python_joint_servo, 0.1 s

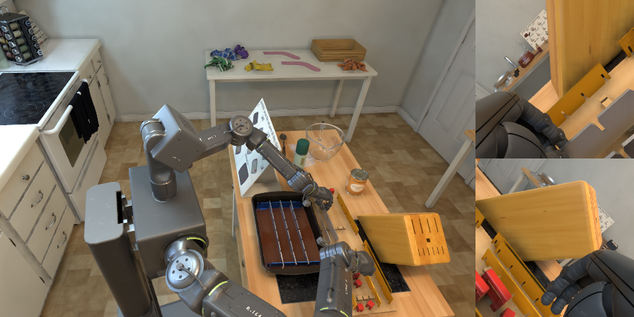R joints 114 62 -122 116 51 -50 70, 561 -254 1063, 17 1 -99, 99 3 17, 13, tips 12 27 104, 20 52 105, 5 52 105, -8 33 55, -18 33 50. L joints 96 21 -120 81 45 -39 80, 662 51 972, 19 -4 -98, -95 22 -19, 0, tips 12 -36 103, 20 -44 105, 5 -44 105, -8 -34 48, -18 -34 44. Torso joints 777. Base. Camera 41 -575 1894, 27 72 -64, 94 -33 3
right.servo_j([1.995, 1.077, -2.134, 2.020, 0.887, -0.876, 1.225])
right.gripper.move(0.013)
right.move_thumb(0.012, 0.027, 0.104)
right.move_index(0.020, 0.052, 0.105)
right.move_middle(0.005, 0.052, 0.105)
right.move_ring(-0.008, 0.033, 0.055)
right.move_little(-0.018, 0.033, 0.050)
left.servo_j([1.670, 0.369, -2.089, 1.420, 0.784, -0.673, 1.405])
left.gripper.move(0.000)
left.move_thumb(0.012, -0.036, 0.103)
left.move_index(0.020, -0.044, 0.105)
left.move_middle(0.005, -0.044, 0.105)
left.move_ring(-0.008, -0.034, 0.048)
left.move_little(-0.018, -0.034, 0.044)
torso.move(0.777)
base.move(0.000, 0.000, 0.000)

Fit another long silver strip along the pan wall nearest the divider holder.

right.servo_j([1.997, 1.077, -2.134, 2.021, 0.888, -0.878, 1.223])
right.move_thumb(0.012, 0.026, 0.104)
right.move_little(-0.018, 0.033, 0.049)
left.servo_j([1.775, 0.395, -2.081, 1.532, 0.850, -0.735, 1.406])
left.move_thumb(0.018, -0.071, 0.079)
left.move_index(0.015, -0.023, 0.093)
left.move_middle(0.003, -0.026, 0.092)
left.move_ring(-0.008, -0.035, 0.048)
left.move_little(-0.018, -0.034, 0.043)
